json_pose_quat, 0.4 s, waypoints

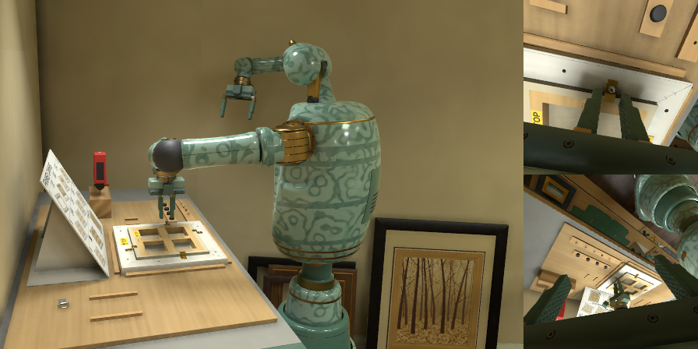R 450 -333 1245, 0 39 -92, -100 0 0, 110. L 485 141 954, -1 -1 -100, -77 -64 1, 24. Base. Camera -301 1479 1450, 32 -92 -22, -94 -34 5
{"right": {"position": [0.450, -0.333, 1.245], "rotation": [0.139, -0.695, 0.692, 0.139], "gripper": 0.110}, "left": {"position": [0.485, 0.141, 0.954], "rotation": [0.006, 0.904, -0.427, -0.002], "gripper": 0.024}, "base": [0.000, 0.000, 0.000]}

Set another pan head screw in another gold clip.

{"right": {"position": [0.450, -0.332, 1.245]}, "left": {"position": [0.427, 0.264, 1.001]}}
